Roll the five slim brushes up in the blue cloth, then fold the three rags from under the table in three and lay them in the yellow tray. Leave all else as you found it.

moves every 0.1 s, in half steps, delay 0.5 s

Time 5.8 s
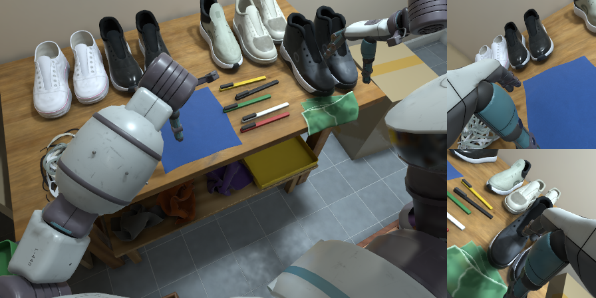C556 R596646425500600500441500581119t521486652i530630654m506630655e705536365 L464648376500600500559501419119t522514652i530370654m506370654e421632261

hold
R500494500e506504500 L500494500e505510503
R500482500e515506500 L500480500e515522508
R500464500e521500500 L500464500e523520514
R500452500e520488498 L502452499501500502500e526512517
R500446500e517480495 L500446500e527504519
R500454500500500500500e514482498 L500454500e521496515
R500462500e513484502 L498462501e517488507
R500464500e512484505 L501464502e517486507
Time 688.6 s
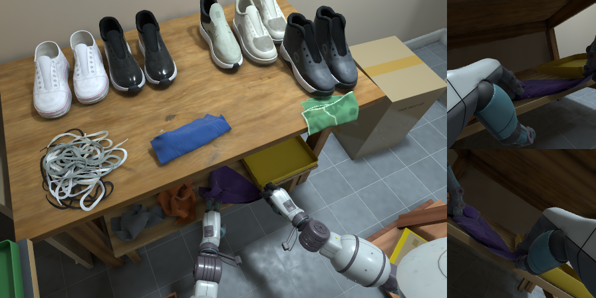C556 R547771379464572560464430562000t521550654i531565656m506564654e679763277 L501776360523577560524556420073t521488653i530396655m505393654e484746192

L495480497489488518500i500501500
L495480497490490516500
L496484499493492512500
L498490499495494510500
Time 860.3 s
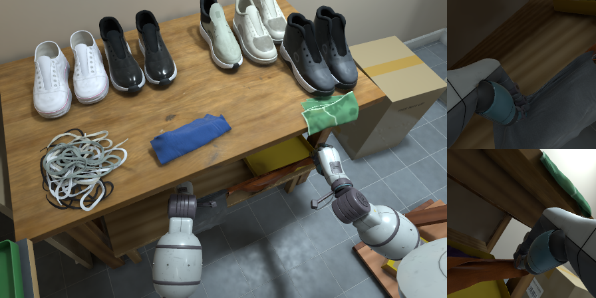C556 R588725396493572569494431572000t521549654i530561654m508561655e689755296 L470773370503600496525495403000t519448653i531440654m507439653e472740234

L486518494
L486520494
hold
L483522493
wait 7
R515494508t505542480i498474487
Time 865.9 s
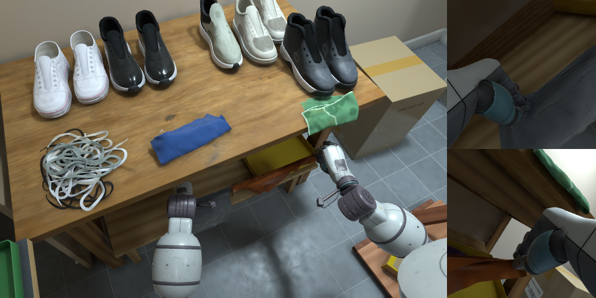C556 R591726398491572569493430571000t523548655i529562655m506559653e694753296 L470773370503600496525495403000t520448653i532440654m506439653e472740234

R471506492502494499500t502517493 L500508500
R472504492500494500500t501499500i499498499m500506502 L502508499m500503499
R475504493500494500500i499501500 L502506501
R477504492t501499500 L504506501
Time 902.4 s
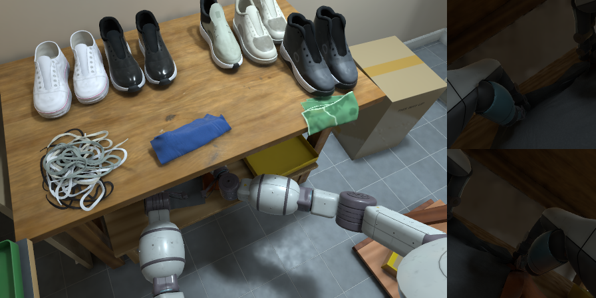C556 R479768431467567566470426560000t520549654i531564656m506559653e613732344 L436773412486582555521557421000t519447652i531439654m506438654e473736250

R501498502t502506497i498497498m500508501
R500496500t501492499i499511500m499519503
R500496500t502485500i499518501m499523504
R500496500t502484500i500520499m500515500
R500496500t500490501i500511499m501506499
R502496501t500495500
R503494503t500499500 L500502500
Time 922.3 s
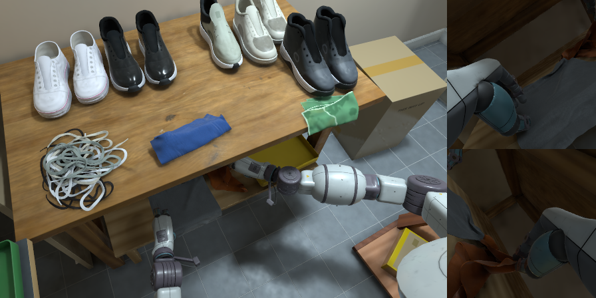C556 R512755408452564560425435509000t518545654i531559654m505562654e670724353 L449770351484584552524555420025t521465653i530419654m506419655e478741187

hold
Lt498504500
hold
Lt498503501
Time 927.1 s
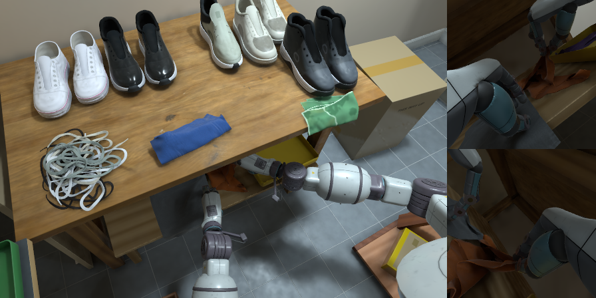C556 R517754411447564555428431511000t518545654i531559654m505562654e674725351 L492771373489584553516554418024t522464653i530419654m506419655e498757208

R509498508 L545488518502502501500t500499499
R506498505499500502500 L556488519
L558494518502502501500
L560502520504502499500
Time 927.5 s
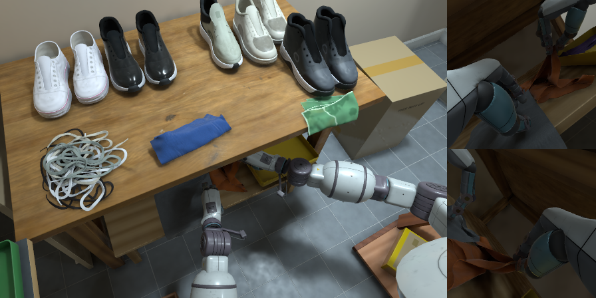C556 R521754413443564551432428514000t518545654i531559654m505562654e678727348 L492768374490584554515555418027t521466654i530419654m506419655e497757210

L560508518
L559512516502502501500
L559512516502502501500
L552512514504502501500
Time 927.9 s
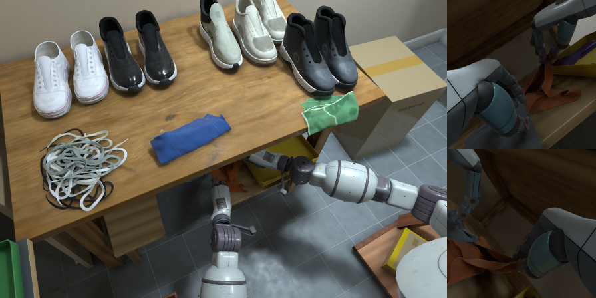C556 R523754415441564549433427515000t518545654i531559654m505562654e679728346 L504765378490583555514556418026t521465653i530419654m506419655e505761215

L541508511
L525506505
L511502503
hold
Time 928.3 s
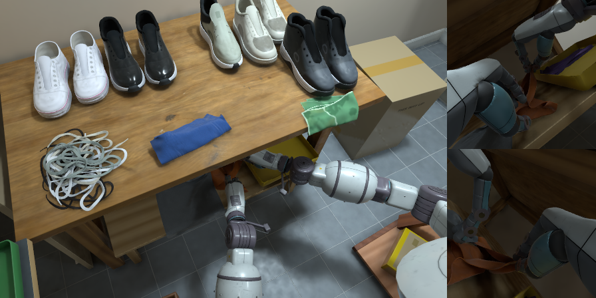C556 R523754415441564549433427515000t518545654i531559654m505562654e679728346 L516768382491582557513558419026t521465653i530419654m506419655e516764218

hold
hold
hold
hold
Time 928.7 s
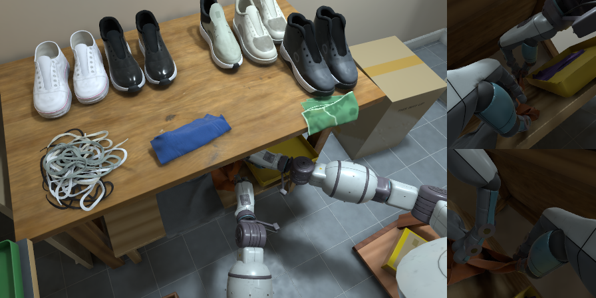C556 R523754415441564549433427515000t518545654i531559654m505562654e679728346 L522769383491581558512559420026t521465653i530419654m506419655e521766219

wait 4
L499500496496496499500t500502500i500498500m500497499
L498502494493492498500t500506500i500494500m500494499
L500500494491494498500t500509500i500491500m500491500
L500500494491498498500t500511500i500489500m500489500
L500498494491500498500t500510500i500490500m500490500
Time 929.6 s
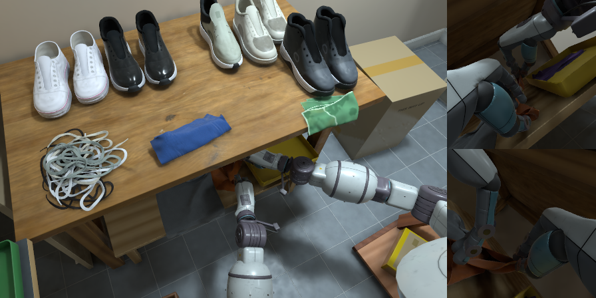C556 R523754415441564549433427515000t518545654i531559654m505562654e679728346 L522769383491581558512559420026t521465653i530419654m506419655e522766219

Li500494500
L501500498496500499500
L501504496496500499500
L500508494
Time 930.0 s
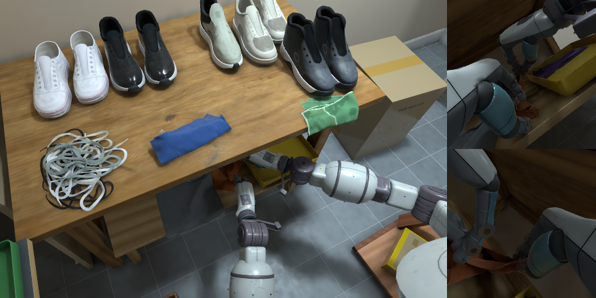C556 R523754415441564549433427515000t518545654i531559654m505562654e679728346 L522769382490584554516555418040t521472653i530412654m506412654e524766220

L502514493
L501520496
L501526498
L502530499
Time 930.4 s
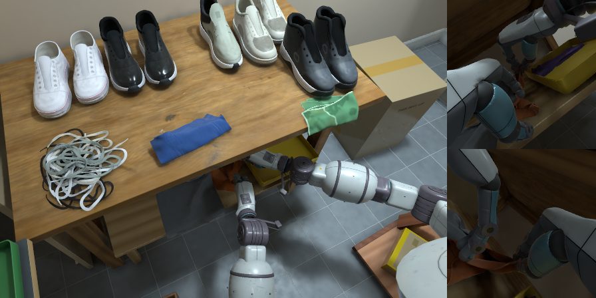C556 R523754415441564549433427515000t518545654i531559654m505562654e679728346 L522769381491586551516552416056t521480653i530404654m506404654e523766221

L502528499
L500524500
L498518501
L500510500
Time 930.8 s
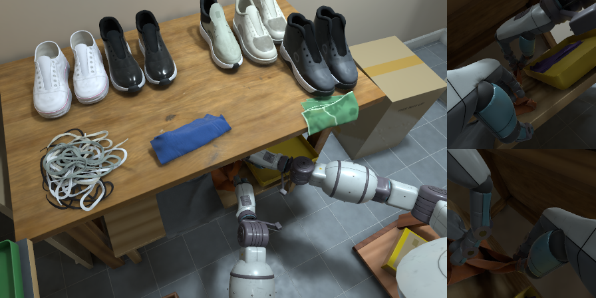C556 R523754415441564549433427515000t518545654i531559654m505562654e679728346 L522773380491586550516550415056t521480653i530404654m506403654e524766219

hold
L500502500
hold
L500502500t500498500i500502500m500502500
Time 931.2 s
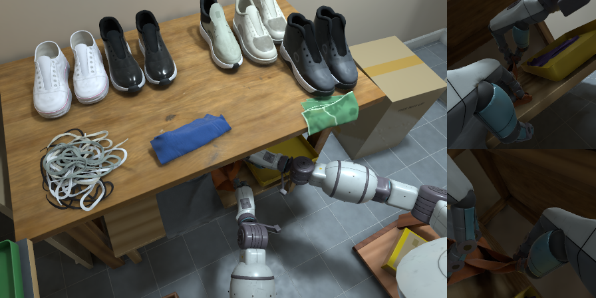C556 R523754415441564549433427515000t518545654i531559654m505562654e679728346 L522778380491586550516550415056t521480653i530404654m506403654e525767218

L501502496502500501500t500494500i500505500m500505500
L503504491509500502500t500491500i500508500m500508500
L505504488511500503500t500489500i500511500m500511500
L507506488511500503500t500490500i500512500m500512500
L505506488511500503500t500501500i500501500m500501500
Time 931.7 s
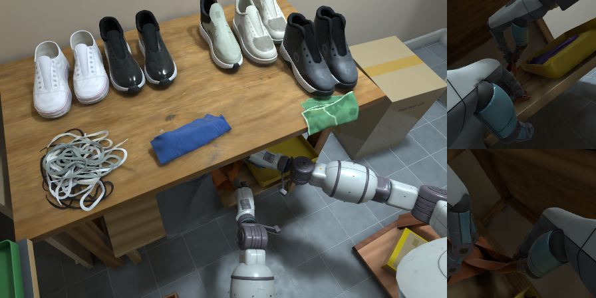C556 R523754415441564549433427515000t518545654i531559654m505562654e679728346 L522779380491586550516551415056t521480653i530403654m506403654e525767218

L505508488511500503500t501496499i500505499m500503499
L507508488511500501500t500501500i500502499m500501499
L507504488511500503500t500498501i500501500m500501500
L505504488511500503500t500498501
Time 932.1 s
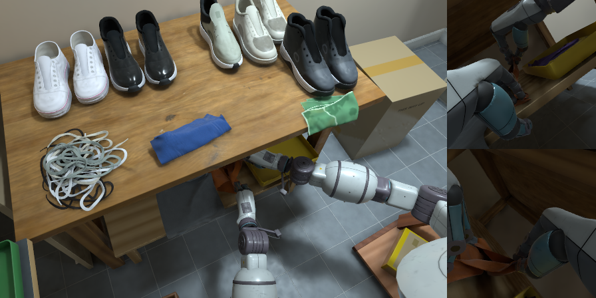C556 R523754415441564549434427515000t518545654i531559654m505562654e679728346 L523778378489583555515556419039t521470653i530410655m506410655e528767214

L505502488513500502500t500497500
L505500488513500502500t500495499i500505499m500503499
L507500489511500503500t500499500i500502500m500502500
L504502493507500502500t500499500i500505500m500505500
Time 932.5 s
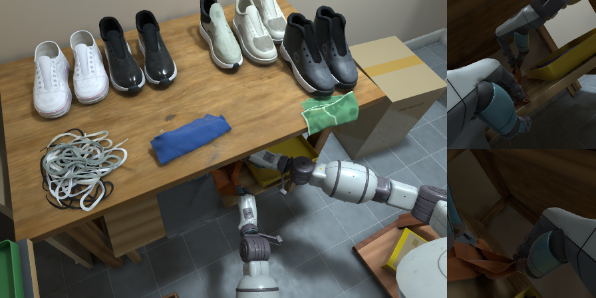C556 R523754415441564549433427515000t518545654i531559654m505562654e679728346 L524779376488577562514564424035t521468653i530412655m505412654e533768209

Li500504500m500505500
Lt500501500i500502500m500502500
L500500500t500494499i500504499m500501499
Lt499500500i500502500m500502500
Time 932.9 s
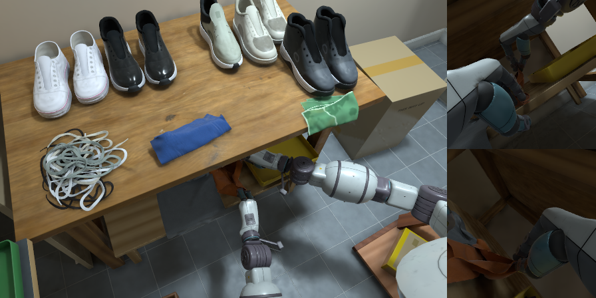C556 R523754415441564549433427515000t518545654i531559654m505562654e679728346 L525779374487571569513571430030t522464653i530414654m505414654e539768204

L500494500t500498500i500503500m500501500
L503488503t501494499i500506499m500503500
L505488511t500501500i500501500m501500500
L506492519t500503500i501500500
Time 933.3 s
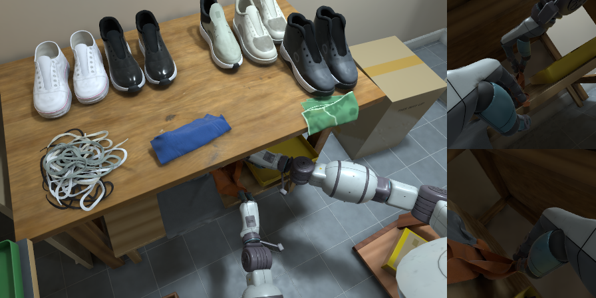C556 R523754415441564549433427515000t518545654i531559654m505562654e679728346 L525779373487569571512572432027t521464653i530416655m505418654e541768203

L505502515i500499501
L502512508
L501514502m499501500
L500510500
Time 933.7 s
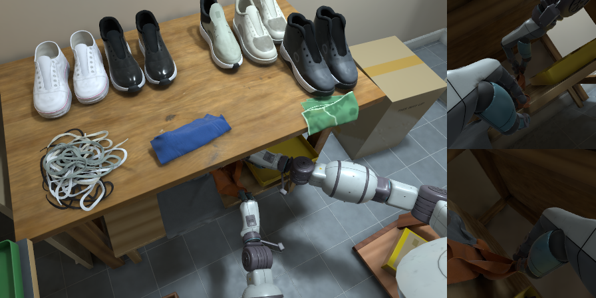C556 R522754415441564549433427515000t518545654i531559654m505562654e679728346 L526777374487569571512572432018t522459652i530421654m506420654e541768204

L501506496i500500499
L503504491
L505504488
L505504488
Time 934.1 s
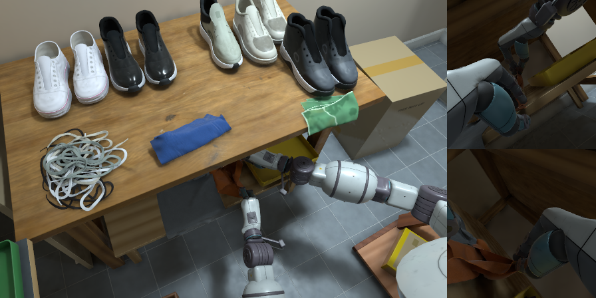C556 R522754415441564549433427515000t518545654i531559654m505562654e679728346 L527778376487569571513572432024t521464653i530420655m506419654e542768206

L504504493
Li500501500m501503499
Lm501504499
hold
